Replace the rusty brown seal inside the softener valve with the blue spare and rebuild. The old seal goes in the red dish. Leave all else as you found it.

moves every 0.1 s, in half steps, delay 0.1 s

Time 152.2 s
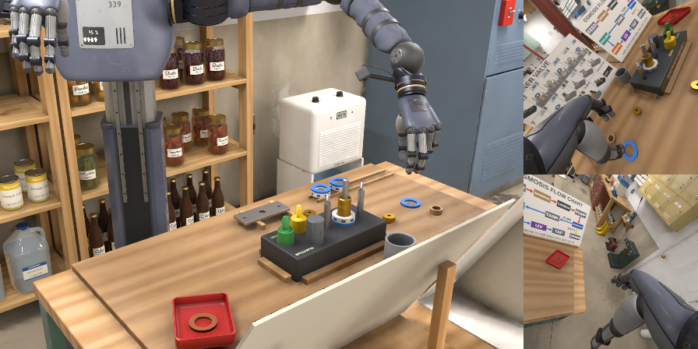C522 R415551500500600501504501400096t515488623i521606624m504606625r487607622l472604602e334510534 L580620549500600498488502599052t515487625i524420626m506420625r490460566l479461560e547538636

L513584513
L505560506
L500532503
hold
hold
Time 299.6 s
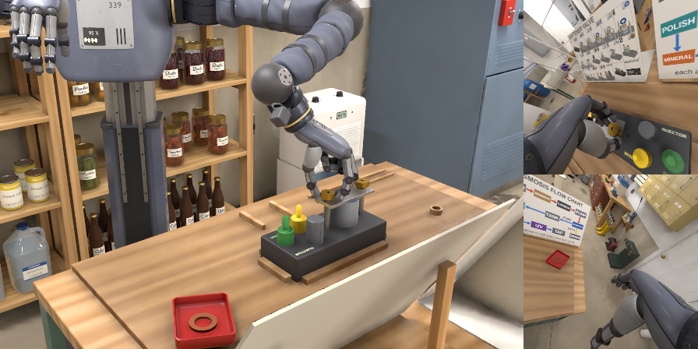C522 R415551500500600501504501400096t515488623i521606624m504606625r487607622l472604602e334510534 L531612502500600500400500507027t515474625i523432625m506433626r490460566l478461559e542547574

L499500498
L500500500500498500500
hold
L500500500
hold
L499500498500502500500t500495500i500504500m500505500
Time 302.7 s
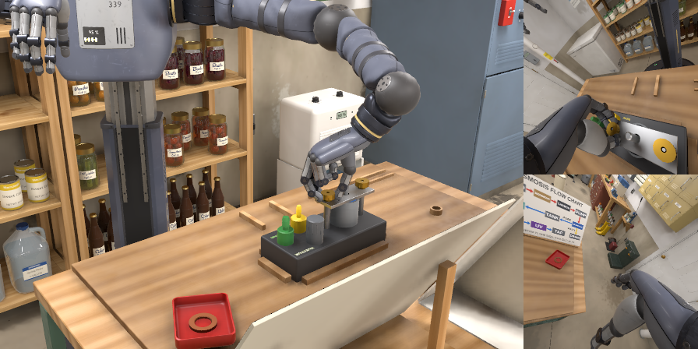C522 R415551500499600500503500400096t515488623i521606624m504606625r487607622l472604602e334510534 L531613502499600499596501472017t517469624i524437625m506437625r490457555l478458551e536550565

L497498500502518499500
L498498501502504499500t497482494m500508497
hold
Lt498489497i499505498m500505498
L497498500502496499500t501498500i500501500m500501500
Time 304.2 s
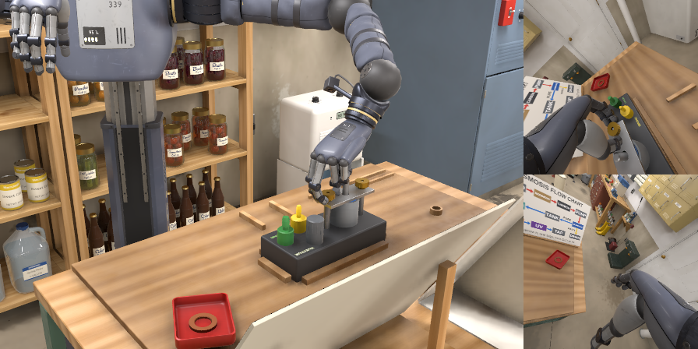C522 R415551500500600501503501400096t515488623i521606624m504606625r487607622l472604602e334510534 L531613502501600501564499577026t517474624i524433625m506433625r490457556l478459551e549545594

L498500501498426501500t499500501r500501504l500501503
L498500501498432501500r500501502
L498500501500434500500r500501505l501502503
L497500500500434500500t499500500l501502503
L499500498500432500500r500500504
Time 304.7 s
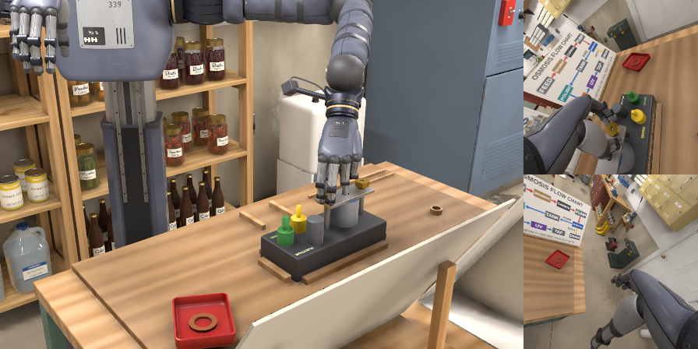C522 R415551500500600501503501400096t515488623i521606624m504606625r487607622l472604602e334510534 L531613502500600501506499600027t516474625i524433625m506433625r490460563l479461556e550543601

L499500498500430500500l500500502
L502498499499422498500r500500502
L502498499499412498500
L500500497500400500500l501500501e487502433
L500500497500392500500i500499500
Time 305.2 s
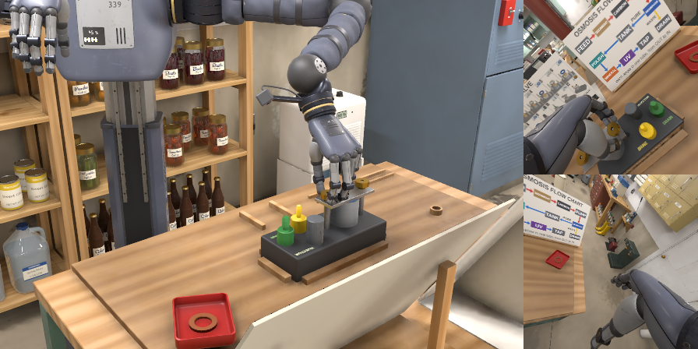C522 R415551500499600500503500400096t515488623i521606624m504606625r487607622l472604602e334510534 L531613502499600500435499576027t515474625i524433625m506433625r491460565l479462558e549545592

L500498497502386499500l500499501
L499500498502386499500
L497500500502414499500
L498500501502460499500
L500500503503490500500
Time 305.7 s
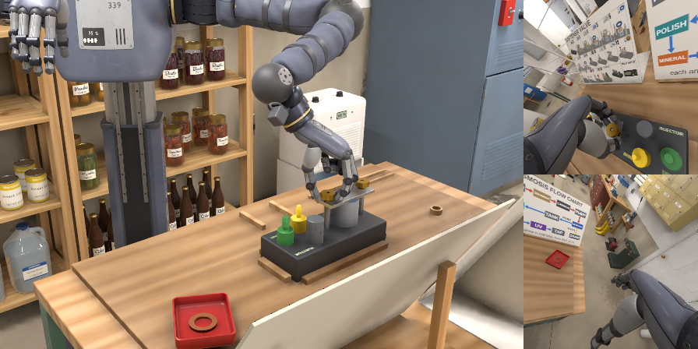C522 R415551500500600501503501400096t515488623i521606624m504606625r487607622l472604602e334510534 L530612501500600499400500508027t515474625i524432625m506433625r490460566l478461559e542548574

Le498492494
hold
hold
Lt500498500i500501500m500501500
L500502500500502500500t500494500i500505500m500505500
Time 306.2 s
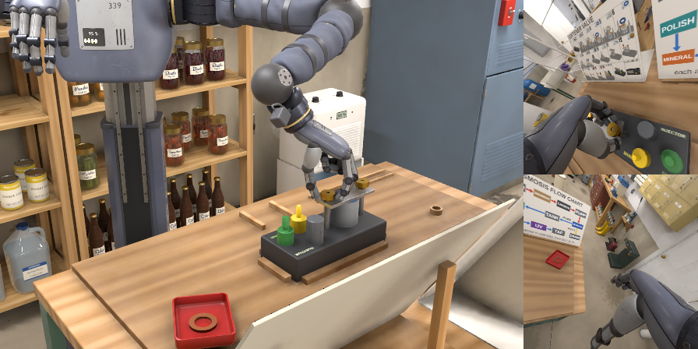C522 R415551500500600501503501400096t515488623i521606624m504606625r487607622l472604602e334510534 L530612502500600500400500507027t515474625i524432625m506433625r490460566l478461559e542546573

L501502502500506500500
L501500502500512500500t500495500i500505500m500501500
L501500502500522500500t500499500i500501500m500501500
L501500502500554500500t500491498i499504499m500505498
L501500502500586500500t500484495i498506498m500508497r500500497l500500497
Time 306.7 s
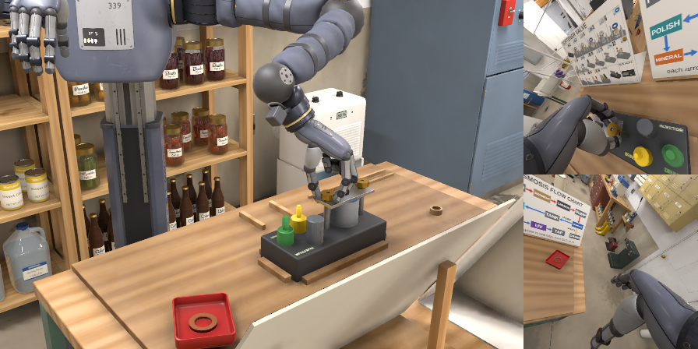C522 R415551500500600501503501400096t515488623i521606624m504606625r487607622l472604602e334510534 L531613501500600500404500529020t516471625i524437626m506435626r490460566l478461559e544546578

L500500503500602500500t500480493i498508497m500510496l501500497
L501500502498606501500
L501500502498602501500t500481493i499509497m499510496r500500497l501499498
L503500500498596501500t499481494l500500498
L503500500500586500500r499500497l500500498
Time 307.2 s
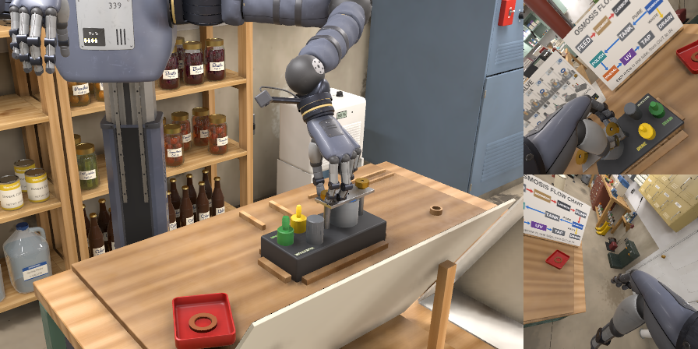C522 R415551500500600501504501400096t515488623i521606624m504606625r487607622l472604602e334510534 L530613502500600501465499594017t517469624i524437625m506436625r491460561l479460555e550544598

L503498500498576501500r499500497l500500498
L503500500498570501500
L502500499498566501500r500499497l500499498
L502500499500566500500
L503500497500566500500e499498480
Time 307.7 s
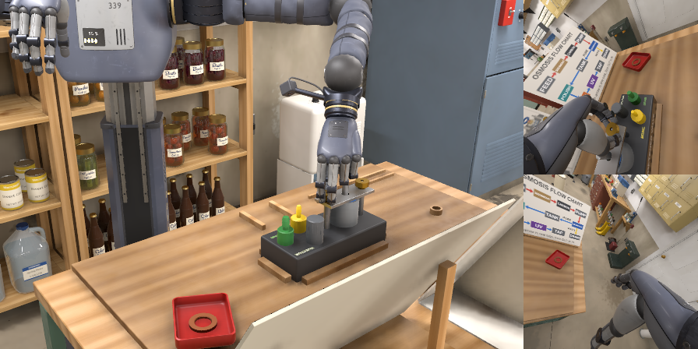C522 R415551500500600501503501400096t515488623i521606624m504606625r487607622l472604602e334510534 L531613502501600501528499596017t517469624i524437625m505436625r490459557l478459552e550544600

L503500497500570503500t498481494r500499499l500499499
L503498497500578503500
L500498497498584501500
L500498497498592501500t497481494r500498499
L500498497500602500500
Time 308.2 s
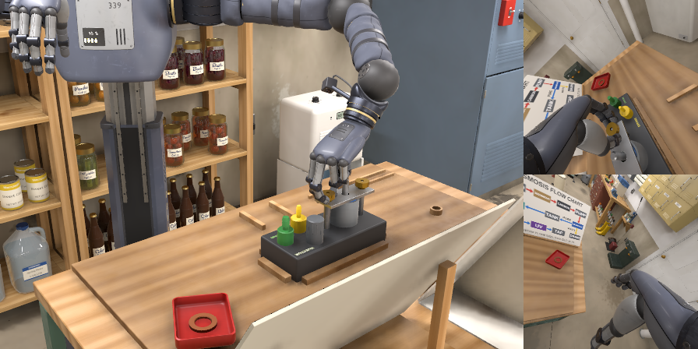C522 R415551500500600500504500400096t515488623i521606624m504606625r487607622l472604602e334510534 L531613502501600500585499553017t516469624i524437625m505436625r490458556l478458551e547546588

L499500496501606502500
L499498496501604502500
L497498497501572502500
L497498497501532502500
hold
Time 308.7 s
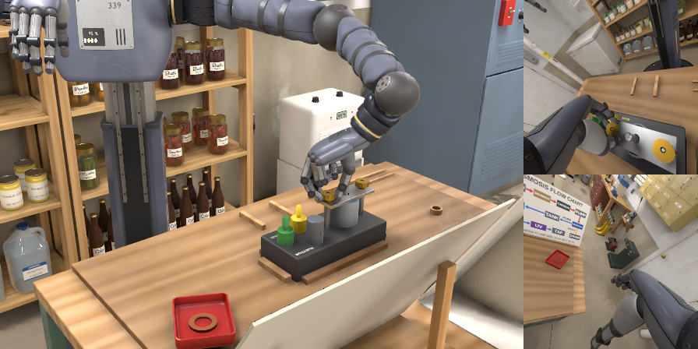C522 R415551500500600501504501400096t515488623i521606624m504606625r487607622l472604602e334510534 L531613502500600500599500485017t516469625i524437625m505436625r490457556l478458551e539550569

hold
L497498497500498500500t497484495i499507498m500508497
L497498497500494500500t499493498i500503499m500504499
L499498498500488500500t500501500i500499500m500499500
L499498498500478500500t500502500i500498500m500498500
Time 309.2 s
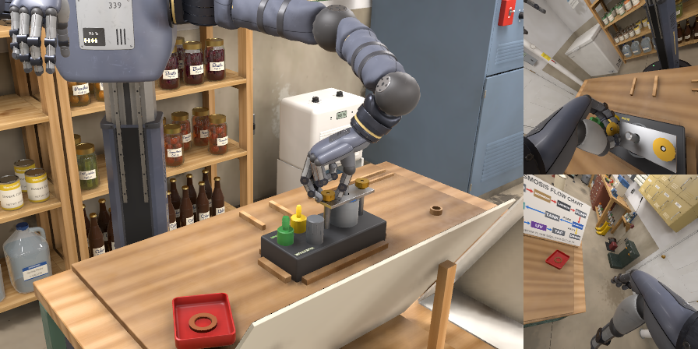C522 R415551500500600501504501400096t515488623i521606624m504606625r487607622l472604602e334510534 L531613502500600501599500489019t516470625i524436625m505435626r490457556l478458551e539550569

L499500498500444500500t500503500i500497500m500497500e530488556
L498500501500410500500t500503500i500497500m500497500
L500500503500394500500t500502500m500498500
L500500503497394500500i499500500
L500498503497404500500
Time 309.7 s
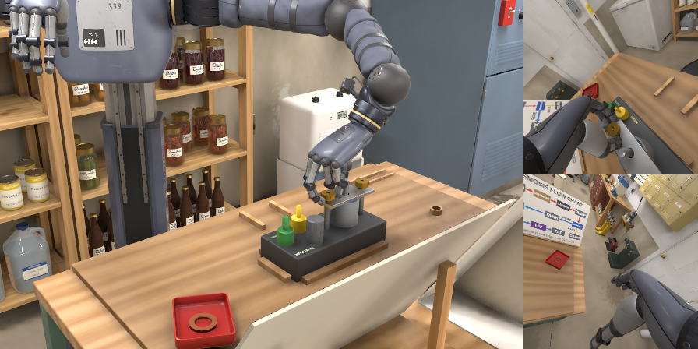C522 R415550500500600501503501400096t515488623i521606624m504606625r487607622l472604602e334510534 L531613502501600501580499560026t516474625i524433625m505432626r490457556l478458551e548547589

L498500501498416501500i500501500
L497500500500422500500t500501500r500501502l500501501
L498500501500428500500t499501500i500499500r500503503l500500503
L500500500498432501500r500503503
L500500500498434501500t499500500m501501500r500503503l500500503
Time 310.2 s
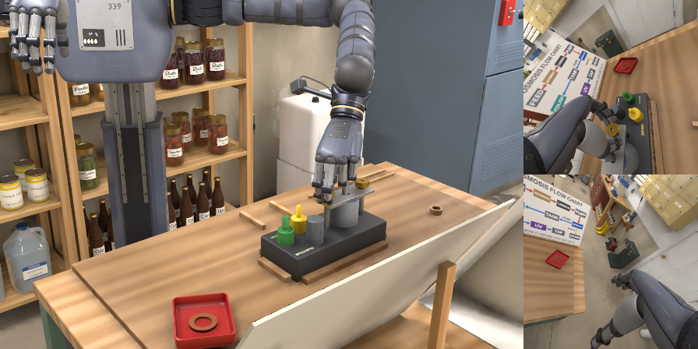C522 R415551500500600501503501400096t515488623i521606624m504606625r487607622l472604602e334510534 L531613502500600501522499598027t515475625i524433625m505432626r490459559l478459554e550545601

L498500501500432500500r500500505l501502505
L500500500500430500500r500500505l501503504e501494489
L499500498500432500500l501501503
L500500497499452498500r500500502
Lr500500502l500500501
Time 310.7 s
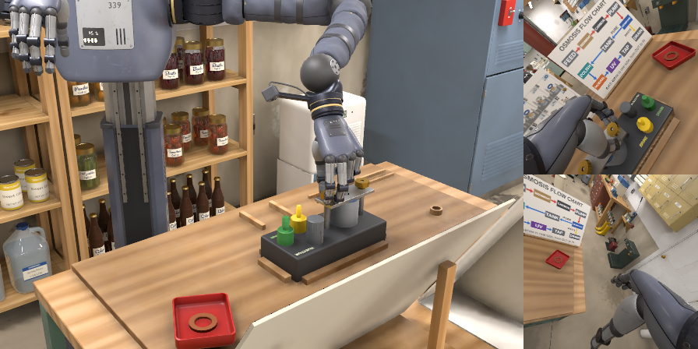C522 R415551500500600501504501400096t515488623i521606624m504606625r487607622l472604602e334510534 L531613502500600500466500594027t515475625i524432625m506432626r490460564l479461559e550544599

L503498500500496500500
L501498502
Lt500498500m500501500
L500500500500504500500t500493500i500504500m500506500
L500500500500508500500
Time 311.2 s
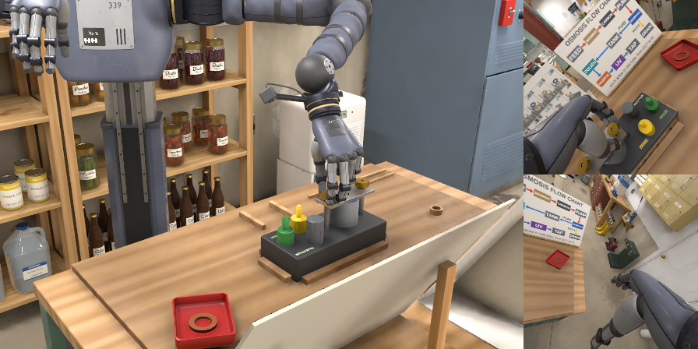C522 R415551500500600501503501400096t515488623i521606624m504606625r487607622l472604602e334510534 L531612502500600500466500594024t515473625i524433625m506434626r490460566l478461559e550544599

L501500502500514500500t500497500i500505500m500506500
L500498500500522500500t500500499i500505500m500501499
L500500500501538502500t500494498i500501499m500503498
L500502503501554502500t500488497i499503499m500505498r500499499l501500499
L500500503500564500500t500484496i499504498m500507498r500500497l501500497
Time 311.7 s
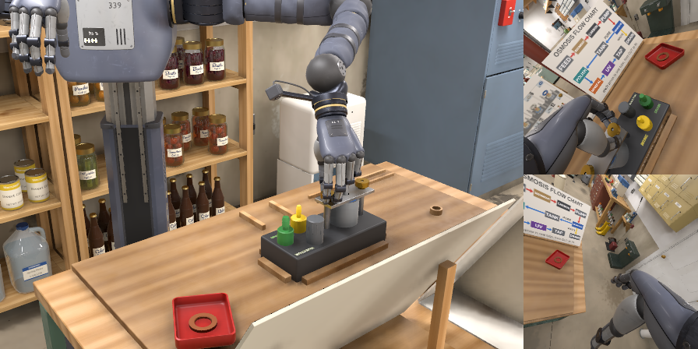C522 R415551500500600501503501400096t515488623i521606624m504606625r487607622l472604602e334510534 L531613502500600501493499600019t516471625i524436625m506437625r490460566l479461559e550544601

L498498501500566500500t500484496i499506498m500508497
L500500500500566500500t499486496i499507498r500500497l501500497
L500500500500568500500r500500497l501500498
L498498501500572500500r500500497l500500498
L497498500498576501500t498486496r500500497l500500498
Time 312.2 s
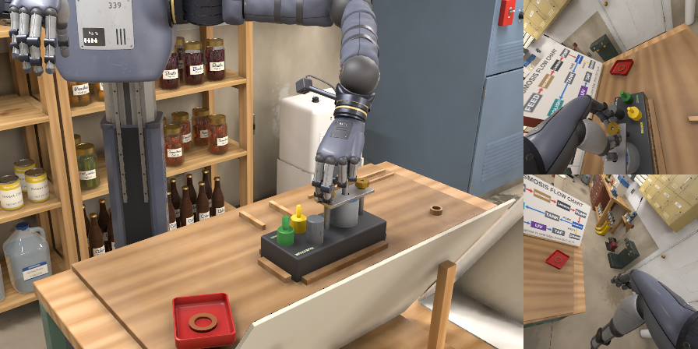C522 R415551500500600501503501400096t515488623i521606624m504606625r487607622l472604602e334510534 L531612502500600501552499585018t517469625i524435625m507437626r491460561l479461555e550545597

L497500500498580501500
L498498501498584501500t496486496r499499497l500499498e483508434
L498498501500586500500
L498498501500576500500
L497500503500544500500t495487496r500499499l500499499
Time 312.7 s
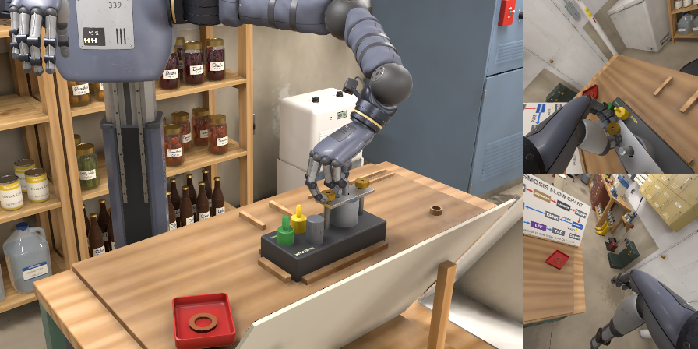C522 R415551500500600501503501400096t515488623i521606624m504606625r487607622l472604602e334510534 L531613501500600500596500529018t518469625i524436625m506438625r490460557l479460552e545548581

L498498504500516500500t494486496m500505498
L498498504
Lt493486495r500498499l500499499
L498498504500510497500
L498500504500540497500
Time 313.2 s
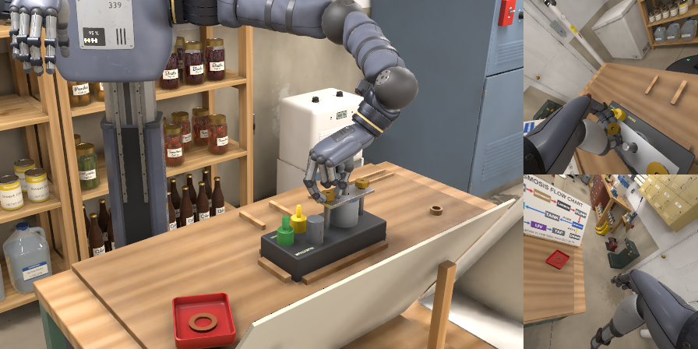C522 R415551500499600501503501400096t515488623i521606624m504606625r487607622l472604602e334510534 L531612502500600500598500520018t518470625i523436625m506438625r490458556l478458551e544548578

L500500503500566500500
L500500503500578500500t492486496
L500498503502572499500e457500434
L499498506502544499500
Lt500487496i499509497m500502499
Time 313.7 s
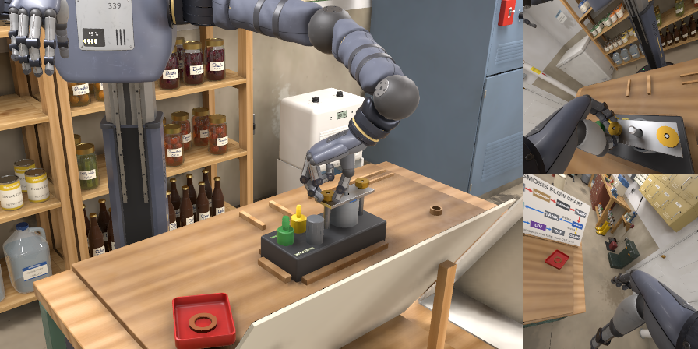C522 R415551500500600501503501400096t515488623i521606624m504606625r487607622l472604602e334511534 L531613501499600500594501465015t510468624i524435625m506440624r490457556l478458551e535550563

Lt503488497
hold
Lt502492498i500505499m500501500
L502498506500496497500t500498500i500501500
L502498506500492497500t500501500i500499500m500499500
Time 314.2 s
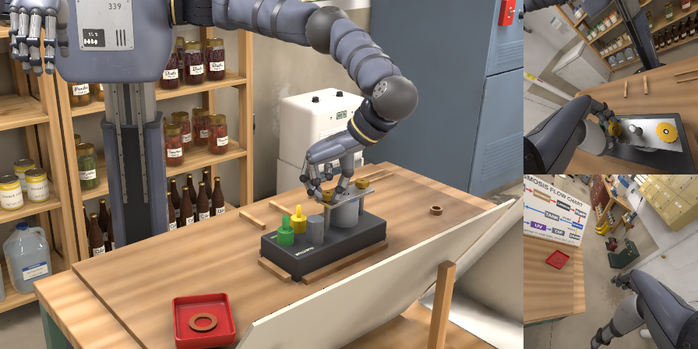C522 R415551500500600501503501400096t515488623i521606624m504606625r487607622l472604602e334510534 L531612501499600500594501465017t510469624i524435625m506440625r490457556l478458551e535550563

L502500506500488497500t500502500i500497500m500498500
L504500505502472499500t500503500i500496500m500496500
L504502505502438499500m500496500
L503502503500408497500t501502500i499500500e552488594
L503498503499396498500i500501500
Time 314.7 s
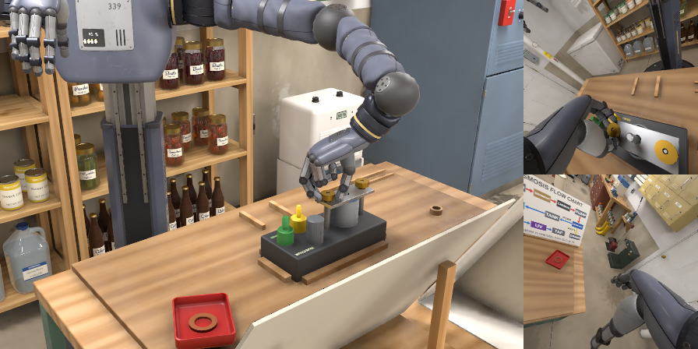C522 R415551500500600501504501400096t515488623i521606624m504606625r487607622l472604602e334510534 L531613502501600501600499507025t510473625i524432625m506435625r490457556l478458551e542549574

L501498504497394500500
L501498502497394500500t501501500m500499500r500501502l500501501
L498500501498398501500
L498500501498412501500
L498498501499424498500t501500500r500500501l501500501
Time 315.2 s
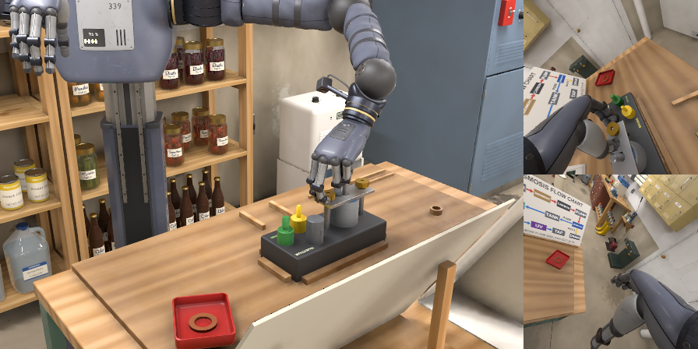C522 R415551500500600501503501400096t515488623i521606624m504606625r487607622l472604602e334510534 L531613502500600501556499583026t511474624i524433625m506434625r490458558l478459552e550545597

L499498498499436498500r500500501l501500501
L499498498498460501500t501500500r500500502l500500502
L499498498498484501500t502500500m500499500r500501504
Lt503500500r500501505l501502503
Lr500501505l501502503
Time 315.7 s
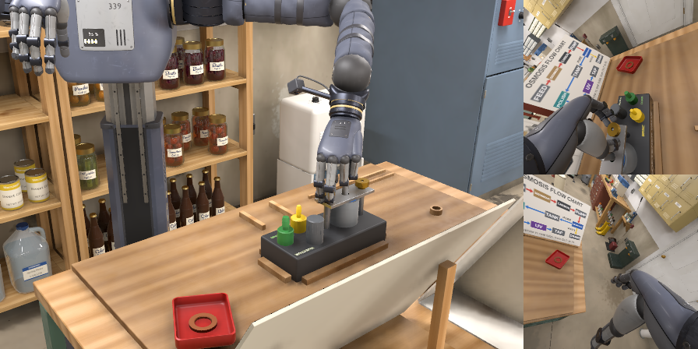C522 R415551500500600501503501400096t515488623i521606624m504606625r487607622l472604602e334510534 L531612502500600500528500596027t513474625i524433625m506433625r490459562l478460554e550545601

Lr500501503l501501503
Lt501500500r500500502l500501502
L500500503l500500502
L500498503l500500502
hold
Lr500500501
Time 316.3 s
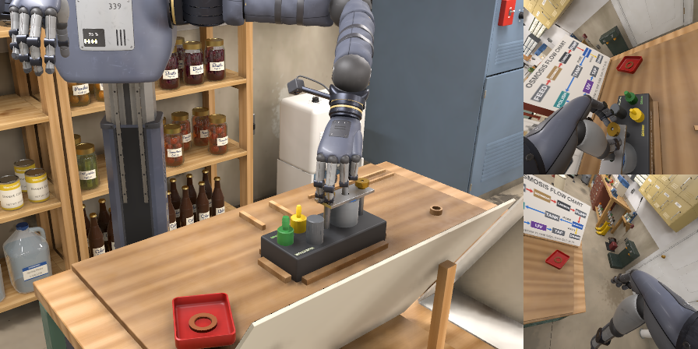C522 R415551500500600501503501400096t515488623i521606624m504606625r487607622l472604602e334510534 L531612502500600500528500596027t515474625i524433625m506433625r490460565l479461559e550545601

hold
hold
L500500500500506500500t500494500i500505500m500504500
L499500498500512500500
L499502498500520500500t500494500i500505500m500504500e501494492
L500502500500528500500t500498500i500501500m501500500
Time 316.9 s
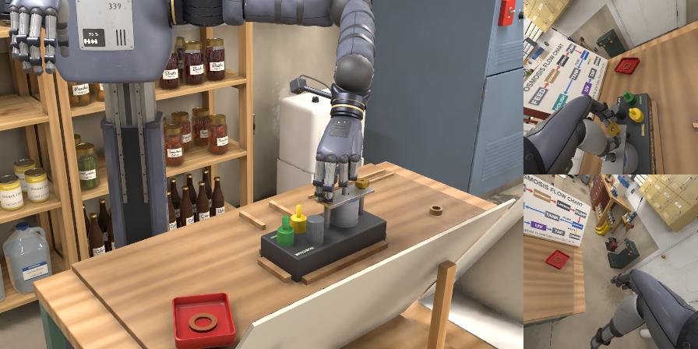C522 R415551500500600501504501400096t515488623i521606624m504606625r487607622l472604602e334510534 L531612502500600500536500593020t515471625i524436626m506436625r490460566l479461559e550544600

L500502500500548500500t500493498i499503499m500502499r500500499
L500502500500566500500t500488496i499505498m500504498r500500497l501499498
L500500500500578500500t500486496i499507498m500506498
L500500500500582500500i499507498r500500497l501500497
L499500498500584500500t497488496i499508498r500500497l500500498
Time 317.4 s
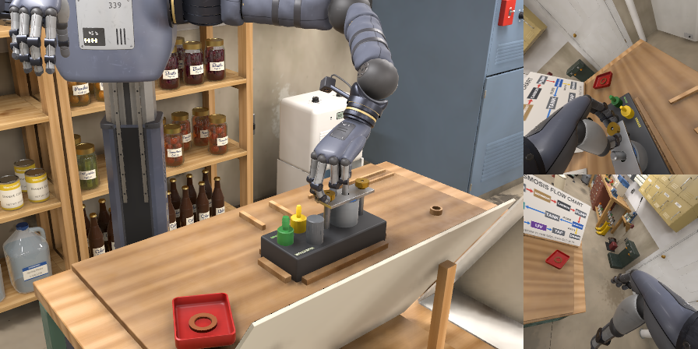C522 R415551500499600501503501400096t515488623i521606624m504606625r487607622l472604602e334510534 L531612502500600500582500558017t519469624i524435626m506437625r490460563l479460557e548546589

L497500500500580500500t494489496l500500498e474510426
L497498503500554500500t492488496r500500497l500500498
hold
L502498499500504500500t490488496i499505498r499500497l500499498
hold
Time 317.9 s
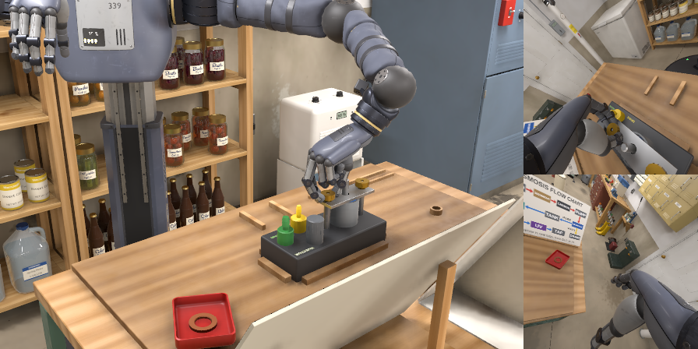C522 R415551500500600501503501400096t515488623i521606624m504606625r487607622l472604602e334510534 L531612502500600500597500522017t521469624i524437625m506437625r490460559l479460554e544548579

Lm500505498r500499497l500499498
L499500498500504500500
L499500498499530498500
L500498497499560498500r499499499l500499499
L500500497502576499500
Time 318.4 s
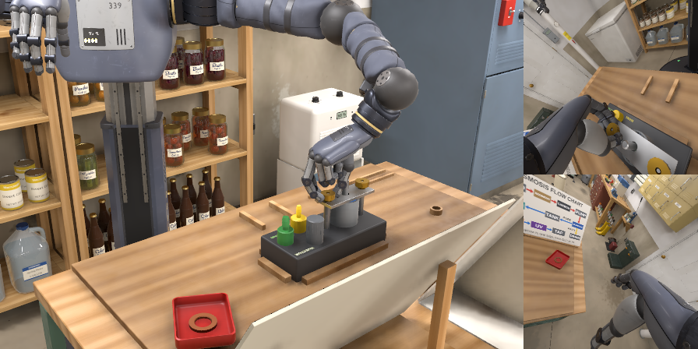C522 R415550501499600500503500400096t515488623i521606624m504606625r487607622l472604602e334510534 L531612502499600499600501501018t518469624i524436625m505436625r490459557l478459552e541549573

L499500498502578499500
L499498498499552498500t492488496r500498499
hold
L498498501500504497500
Le499492496
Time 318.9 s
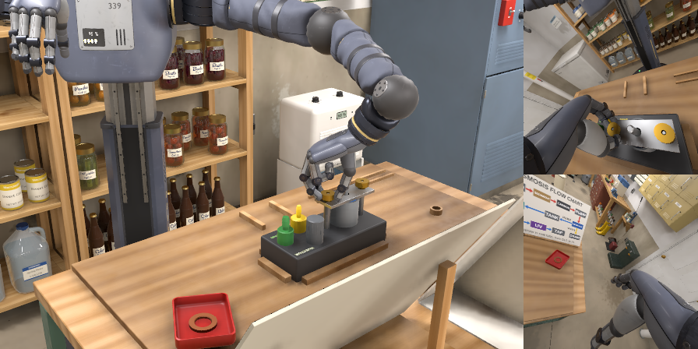C522 R415551500499600501503501400096t515488623i521606624m504606625r487607622l472604602e334510534 L531612502500600500594500465018t515470624i524436625m506437625r490457556l478458551e535550563

hold
hold
Lt496490497i500505499m501503499
L500494503t498496499i500502500m500501500
L500474503t500501500i500499500m500499500
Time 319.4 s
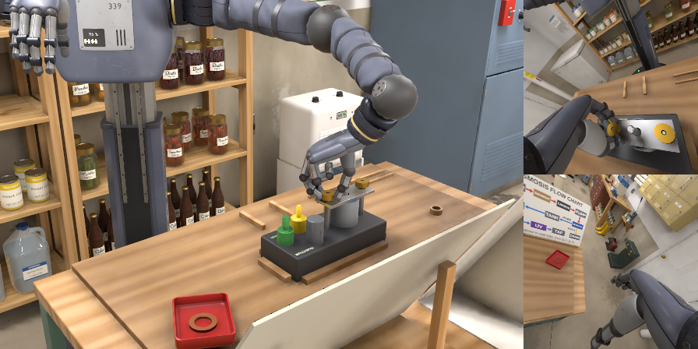C522 R415551500500600501503501400096t515488623i521606624m504606625r487607622l472604602e334510534 L531612502500600500594500465019t515470624i524436625m506437625r490457556l478458551e535549563

L501450504500496500500t500502500i500498500m500498500
L505436519500472500500t500503500i500497500m500498500
L510438538500448500500t500511500i500489500m500489500r500501502l500500502
L516450549500432500500t500518500i500482500m500482500r500502506l500501504
L517462553500424500500t500524500i500476500m500476500r500502504l501503504e551482623
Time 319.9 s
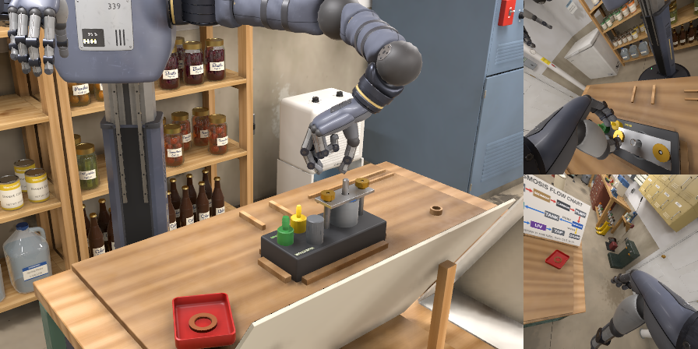C522 R415551500500600501503501400096t515488623i521606624m504606625r487607622l472604602e334510534 L533598508501600500600499497040t515481624i524425625m506426625r490458558l478459553e545544580

L516468551498422501500t500526500i500474500m500474500r500502506l501502505e542482628
L513468551500422503500t500524499i499480500m500476500r500501505l500500503
L513470551501422502500r500501505l500500503
L513470551500422500500i500494499r500500502
L514470553500422500500r500500501
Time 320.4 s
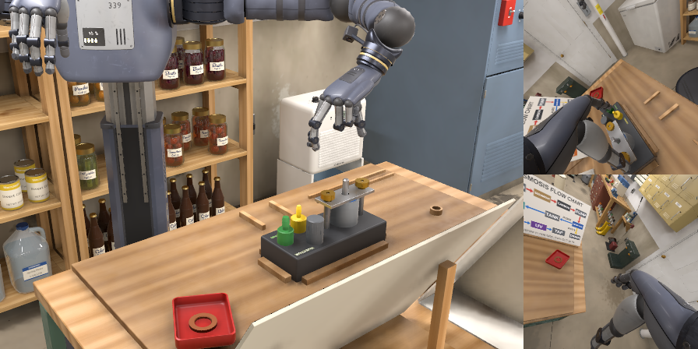C522 R415551500500600501504501400096t515488623i521606624m504606625r487607622l472604602e334510534 L537590522501600500577499564096t515511623i523396625m506394625r490460566l478461558e551541613

L514468553500422500500l501500501
L514468553501422502500
L513470551500422503500e480498590
L515472550500422500500e477498580
L513478548500426500500e477496564
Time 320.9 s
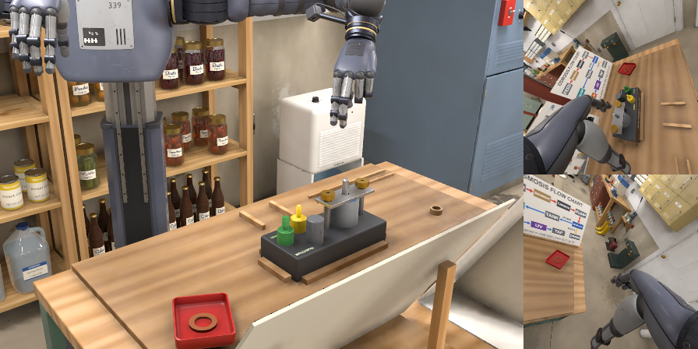C522 R415551500500600501503501400096t515488623i521606624m504606625r487607622l472604602e334510534 L541582536500600500516500599096t515512623i524396625m506394625r490460566l479461559e547540638

L509500537501444502500
L505520522501464502500
L503520507500482500500
L501508502
hold
